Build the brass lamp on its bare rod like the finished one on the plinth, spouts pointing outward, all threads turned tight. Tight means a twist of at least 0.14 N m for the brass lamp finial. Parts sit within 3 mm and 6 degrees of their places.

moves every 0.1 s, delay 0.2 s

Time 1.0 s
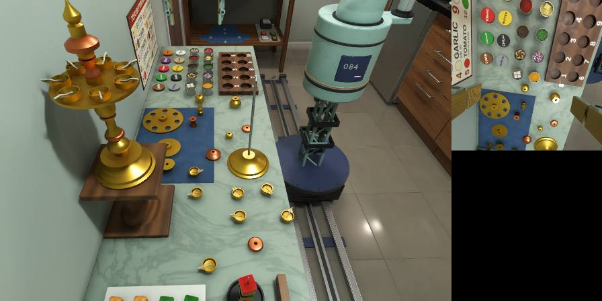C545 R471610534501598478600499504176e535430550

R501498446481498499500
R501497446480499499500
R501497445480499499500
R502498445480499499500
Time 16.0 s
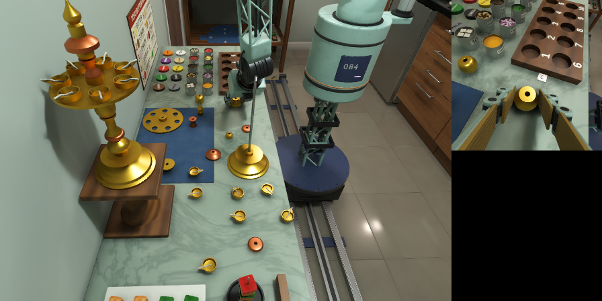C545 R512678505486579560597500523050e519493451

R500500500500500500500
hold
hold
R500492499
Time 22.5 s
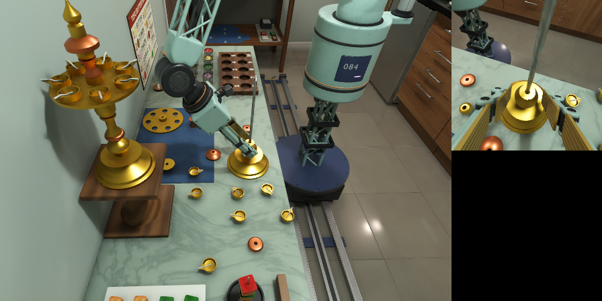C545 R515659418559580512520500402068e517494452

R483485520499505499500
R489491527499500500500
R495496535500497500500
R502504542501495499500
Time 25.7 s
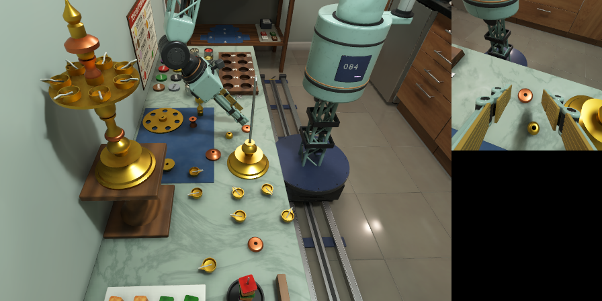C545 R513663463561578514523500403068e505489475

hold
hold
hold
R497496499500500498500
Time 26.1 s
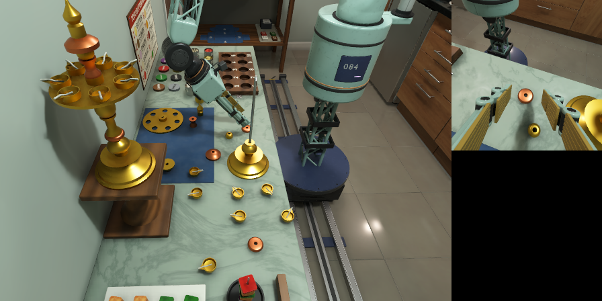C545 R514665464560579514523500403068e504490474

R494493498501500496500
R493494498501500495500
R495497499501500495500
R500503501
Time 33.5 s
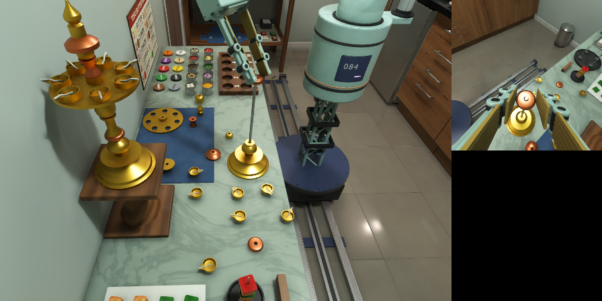C545 R519599420542579455427500431043e541437491

R499552500500501501500
R500552500
R500552500
R500551501
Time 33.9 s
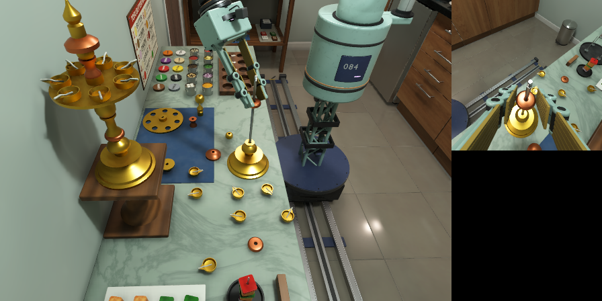C545 R519621420543578455427500431043e528452484

R499550501
R499544500
R500533500
R500521501
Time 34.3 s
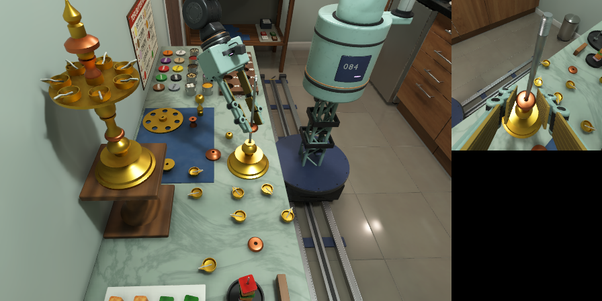C545 R519643420543578455427500431043e517468478

R500512501
R500507500501500500517
hold
hold
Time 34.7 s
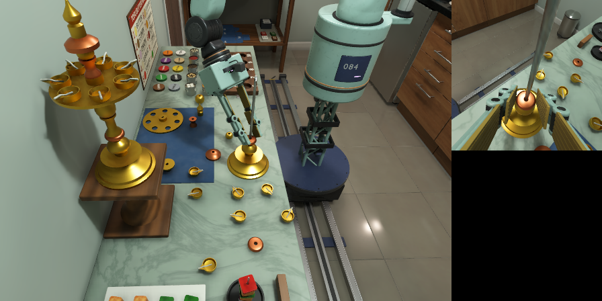C545 R520652420542579455427500432043e514473476

hold
hold
hold
hold
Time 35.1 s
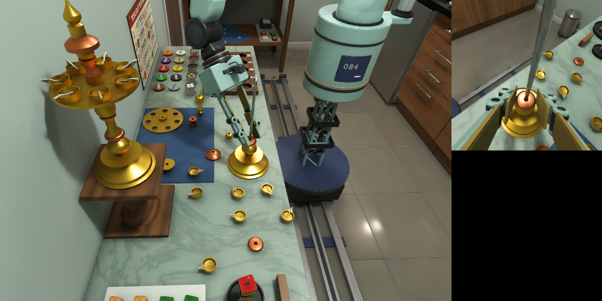C545 R519652420542579455427500432043e514473476

R500500500
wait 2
R495496504
R489492509500501500500
R479490513500505500500
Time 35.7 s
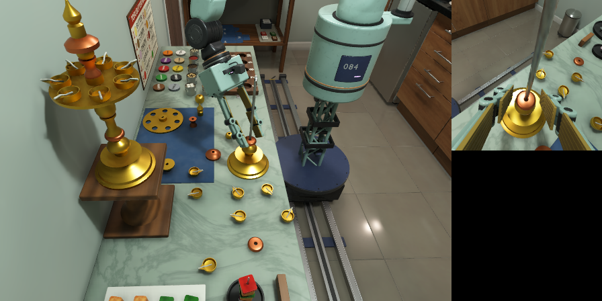C545 R519652420542579455427500432060e514473477

R470492513500509500496
R461496508500514500500
R455500502500517500500
R452503497500518500500
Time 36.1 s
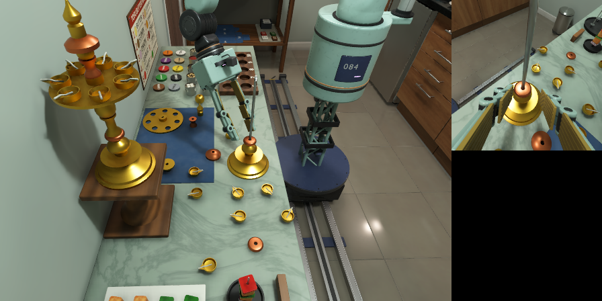C545 R511649425539579452422500437060e513470483

R451504493500518501500
R451505492500519501500
R452505492500519502500
R451505492500520502500
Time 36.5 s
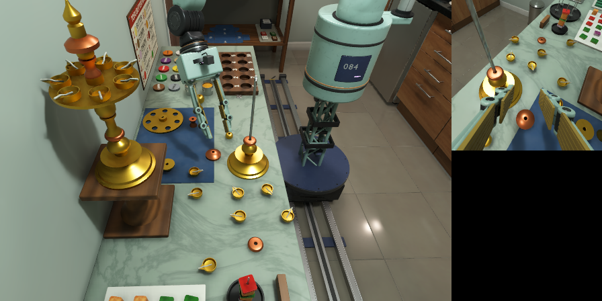C545 R488650424524579443408501462056e507474490

R452504492499520502500
R452504492499520502500
R452505492500520502500
R452505491500519502500
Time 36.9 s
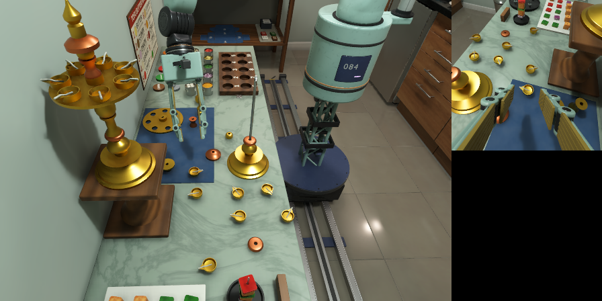C545 R467652421508579439401502489056e504478491

R452505491500519502500
R456505491500518502500
R464506492500516502500
R475507492500511503500
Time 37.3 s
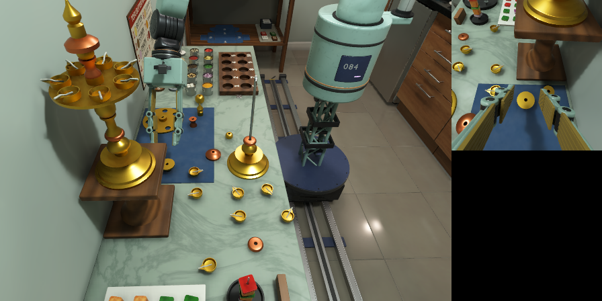C545 R446654418492579439401502516056e502482489

R485508493500506503500
R494506496500503502500
hold
hold
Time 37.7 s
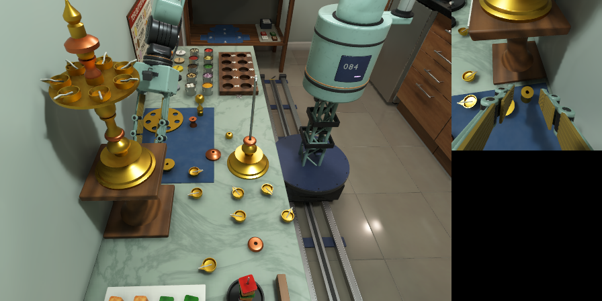C545 R437657415483579441404501528056e501486487

hold
R500506496
R499513492
R497522488
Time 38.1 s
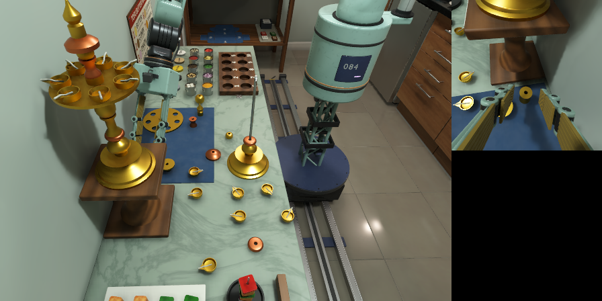C545 R437658415482579441404500529056e501486486

R496526486
R496523489
R497515493500500501460
R499507497500500501460
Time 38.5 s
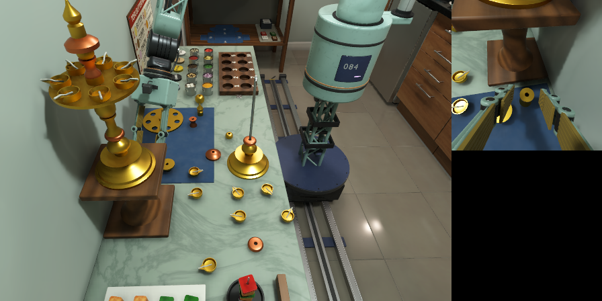C545 R436666410483579441404500529056e499494482

R499503498500501500460
R499501499500501500460
R500501500500500500467
hold
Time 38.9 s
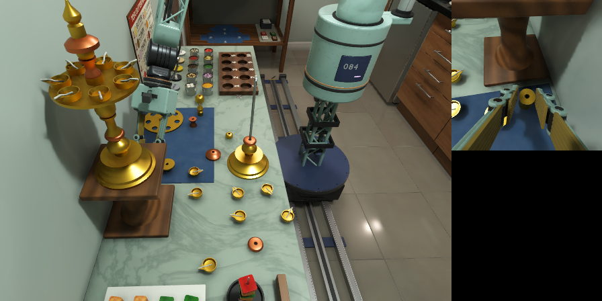C545 R435670408482579441404500529032e498498480

hold
hold
hold
R501493500
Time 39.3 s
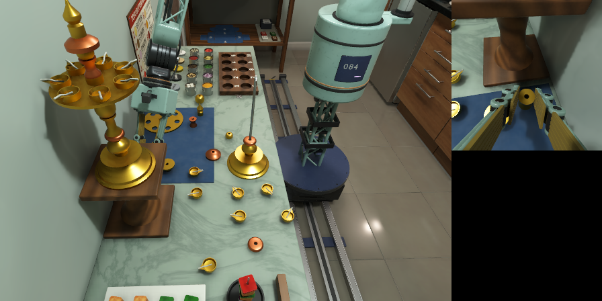C545 R435670408482579441404500529032e497498481

R502484500500498500500
R506470499500494500500
R510461499500489500500
R516459501500485499500
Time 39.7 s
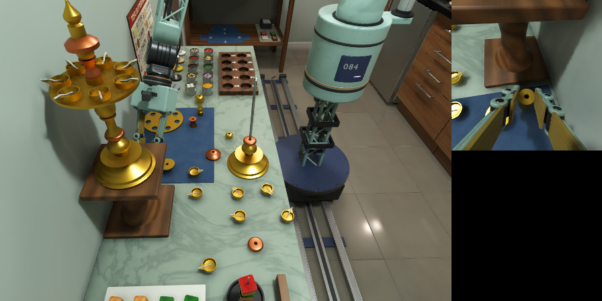C545 R436666408483579441404500527032e499493482

R520461502500482499500
R525464503500481499500
R529465504500481499500
R531466504499481499500
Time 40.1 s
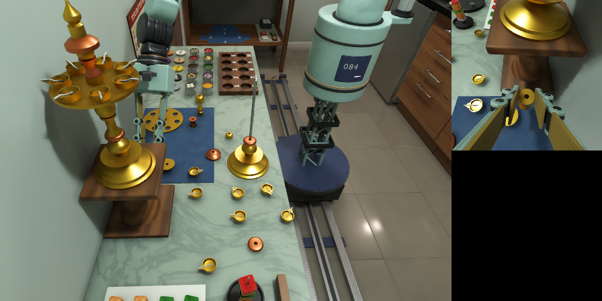C545 R442651408494579439400499509032e503483485

R532467505499480498500
R532467505500480498500
R531467505500480498500
R531468504500480498500
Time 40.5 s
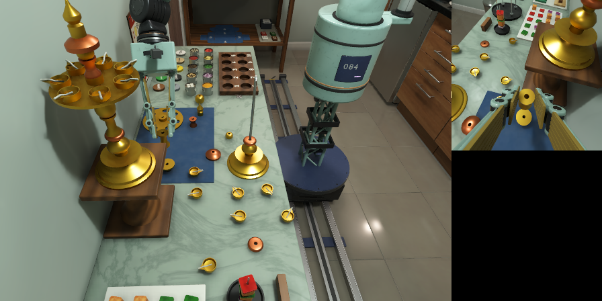C545 R456635410512579440402498478032e509470490

R529468504500480499500
R529468504500480499500
R529468505500481499500
R530469505501481498500
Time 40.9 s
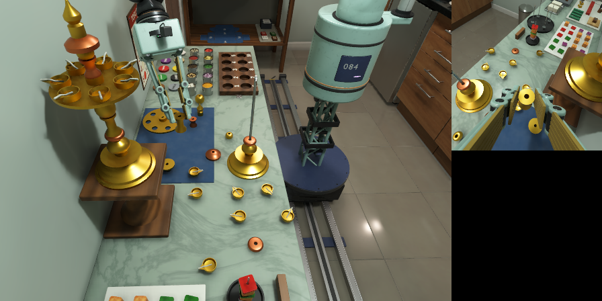C545 R470621412528579446413498452032e515462490

R530468504500480498500
R530468504500480498500
R529468505500481498500
R529467505500481499500
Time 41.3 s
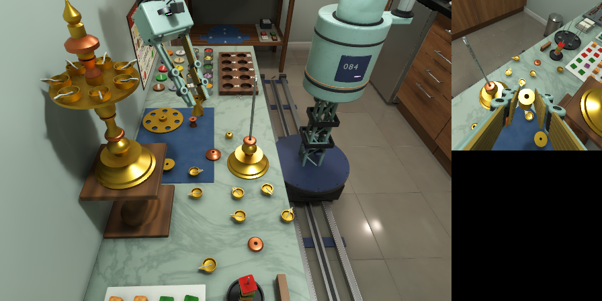C545 R482607414542579456429499429032e522456488

R529467504500480499500
R529468504501480498500
R530470505501481498500
R533474505501481498500
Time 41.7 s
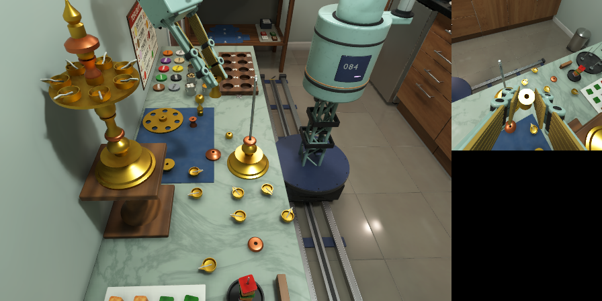C545 R495593415552580470451498413032e530449486

R536477506500481499500
R536484506500482499500
R534489507501484498500
R525496505501488498500
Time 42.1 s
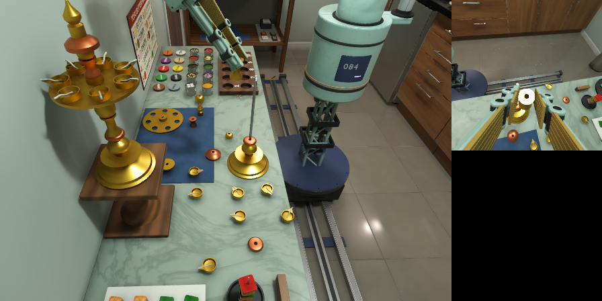C545 R507583417558580483473499404032e537444483

R514500502501493498500
R506501501
R501501501500499499500
R500500501
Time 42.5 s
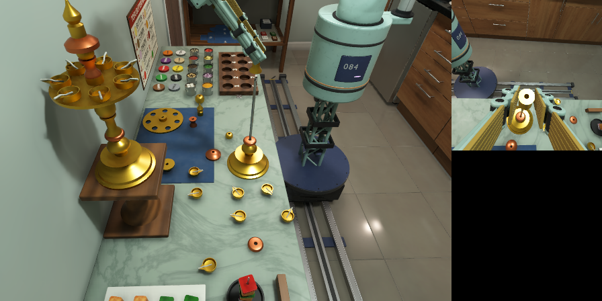C545 R519581419561579495491500400032e543442479

hold
R500500500
R500503500501500501500
R499507500
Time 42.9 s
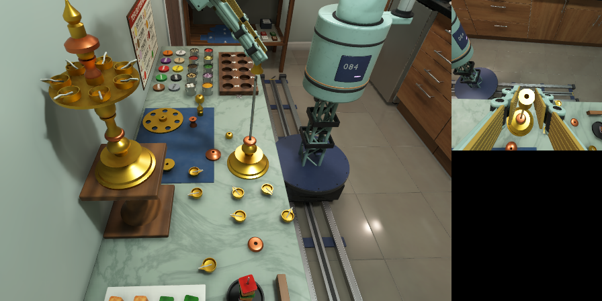C545 R519581419561579495492500400032e542442479

R499508500
R499508500
R500508500
R501509500
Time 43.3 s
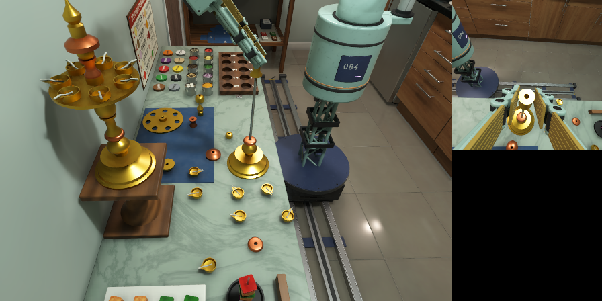C545 R519585419561579495492501400032e541444478

R500514500
R500522500
R500534500
R500544500
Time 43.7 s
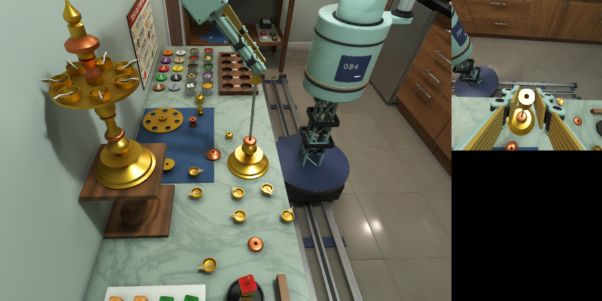C545 R519591419561579495492501400032e539447476

R499549500
R499551500
R500551500
R500550500
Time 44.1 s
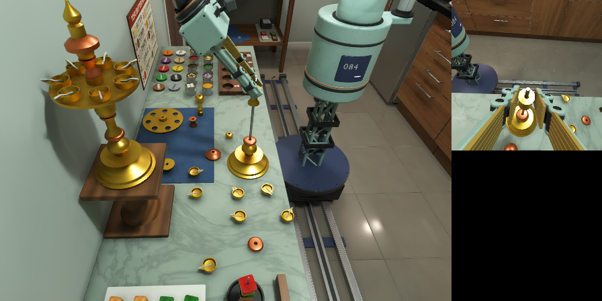C545 R519612419562578496492501400032e530459470

R500548500
R500545500
R500535500
R500525500
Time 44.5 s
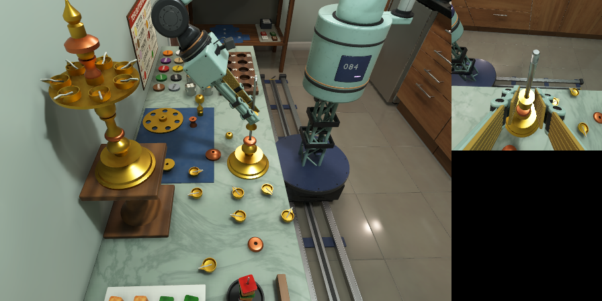C545 R519634419562578496492501400032e523472464

R500515500
R500509500500500501518
R500504500
R500501500
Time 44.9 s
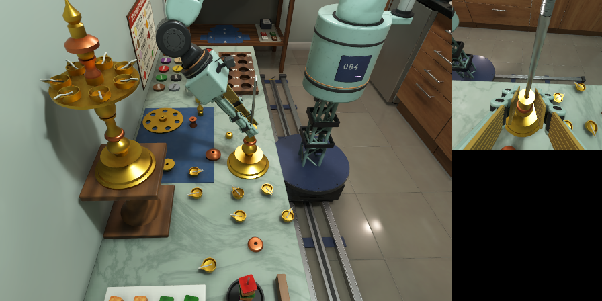C545 R519642419561579495492501400032e520477463

hold
hold
hold
R493496501
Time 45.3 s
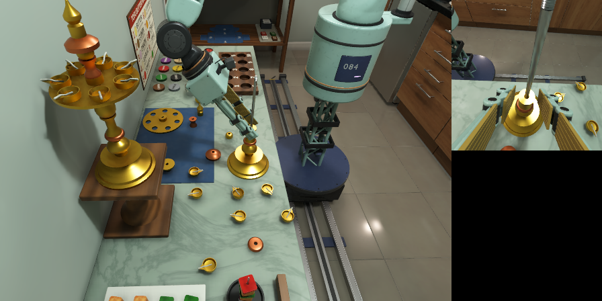C545 R519642419561579496492501400050e520478462

R485491502500498500500
R476489506500494500500
R471490511500490500514
R470495518500486500500
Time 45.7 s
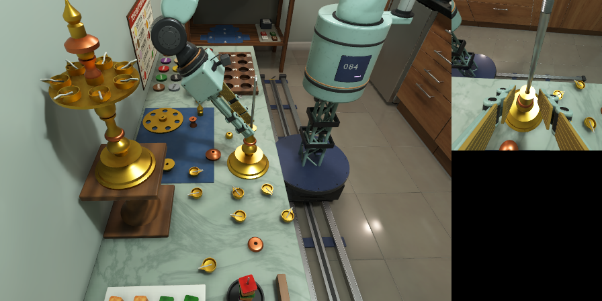C545 R513639421561579498496501400050e519478464

R473501526500483500500
R477508535501482500500
R479513542501481500500
R481514545501481500500
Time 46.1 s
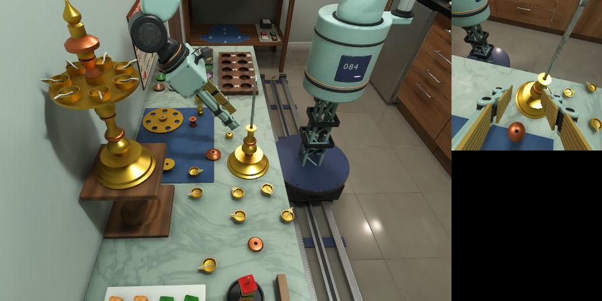C545 R501639431560579511518500402064e514483465

R482515545501481500500
R481514544501480501500
R480513543502480501500
R481513543502480501500
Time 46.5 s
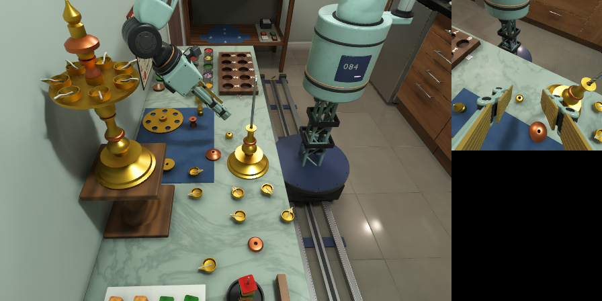C545 R493645451556579526544498410064e510487469

R481514543501479501500
R481514544501479502500
R481514544502480502500
R481514544502480501500
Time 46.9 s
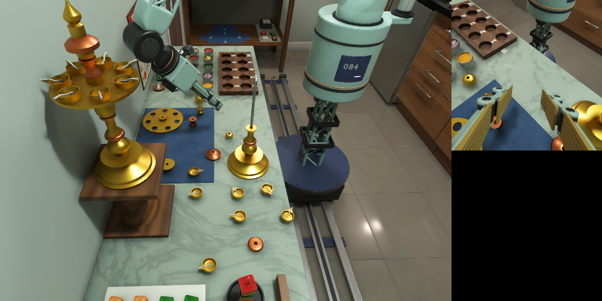C545 R484651469546579540568498426064e507489471

R481515544502480501500
R481514544501479502500
R481514543501480502500
R482513540501481501500
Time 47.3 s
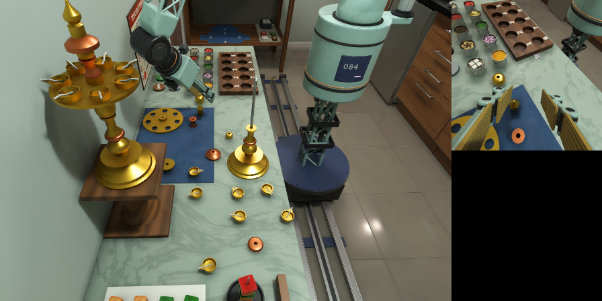C545 R476657489533579552586498448064e504490475

R485514536501483501500
R491513526501488502500
R496511517501493502500
R498507507
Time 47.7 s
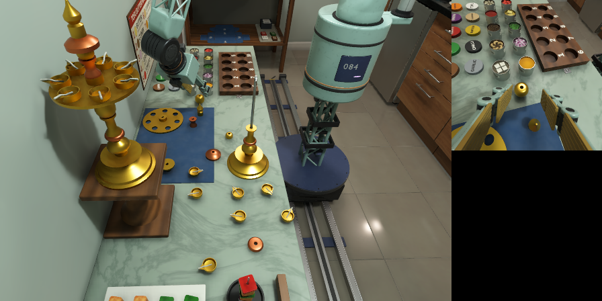C545 R470663504520579557595499468064e501491480

R500503502
hold
hold
R501506503
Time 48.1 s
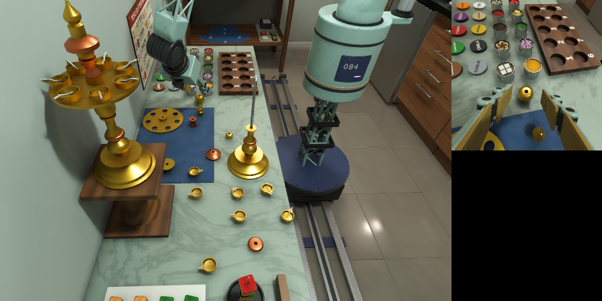C545 R470665506518579559596500471064e501492479

R502513507
R503521511
R504525513
R503522511
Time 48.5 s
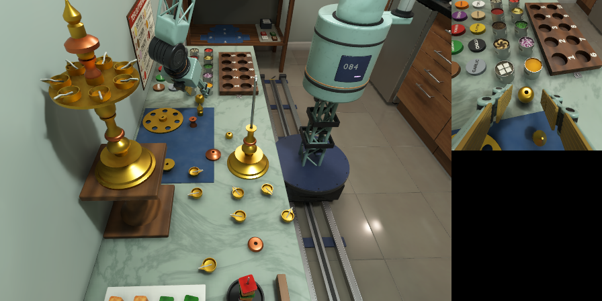C545 R470670508518579559596500471064e499496480

R502515507500500500460
R501508504500500500460
R500504502500499500460
R500501501499499501460
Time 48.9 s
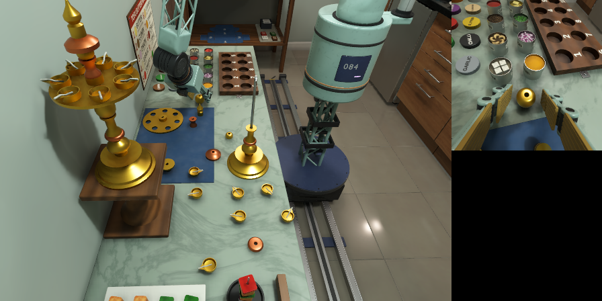C545 R471677512519578559596500471054e496501481

R500500500499500501460
hold
hold
hold
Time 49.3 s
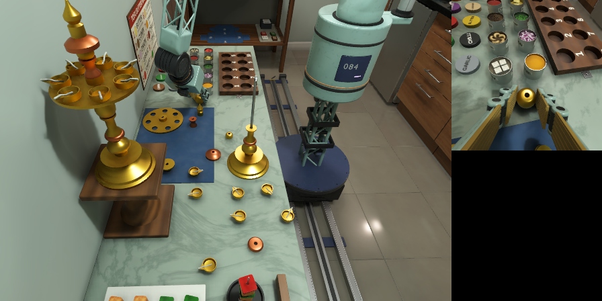C545 R471677512518579559596500471040e496501481

hold
R501493499
R502484496500499500500
R506471489500496500500
R510463481501493499500
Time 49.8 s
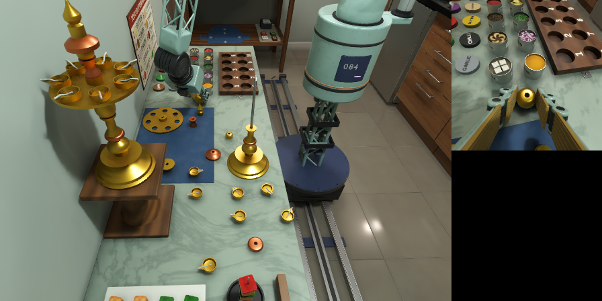C545 R472677512518579559596500471040e496500481

R515460472501490499500
R517462467501488499500
R519463465501488499500
R518463465501488499500
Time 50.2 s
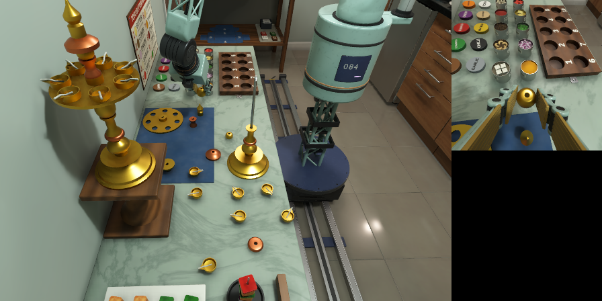C545 R477660502510580560599500484040e510482473

R518463466501489499500
R518463466501489499500
R519463466501488499500
R519463466501488499500
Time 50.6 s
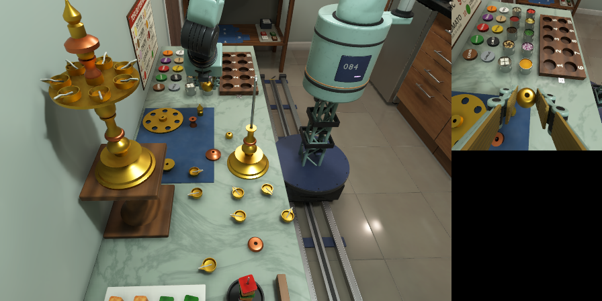C545 R485644487497579561600501503040e527468463

R519464465500488499500
R518464465500488499500
R518465465501488499500
R519465465501488499500
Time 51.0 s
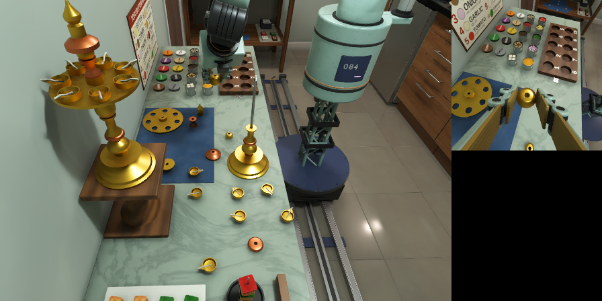C545 R493628472486579560597501523040e545454458

R519465465500488500500
R519464465500488500500
R519463466500487499500
R518463466500487499500
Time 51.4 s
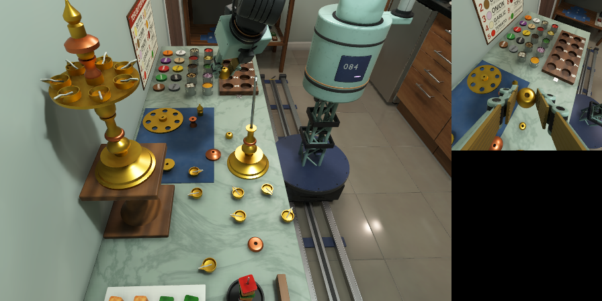C545 R501613456474579556591501541040e563443456

R518464466500488500500
R519465464501488500500
R521470462501487500500
R522475460500487500500
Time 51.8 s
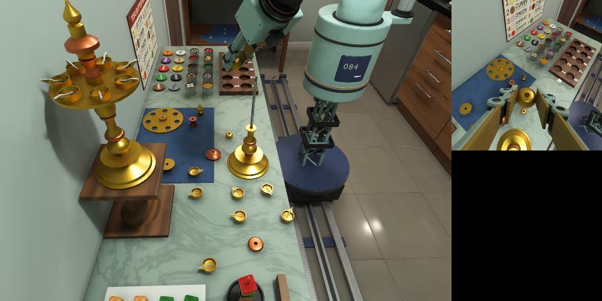C545 R509597441464579550581501558040e579434458

R520483461500489500500
R518489465500491499500
R513497475500494499500
R507502486499496500500
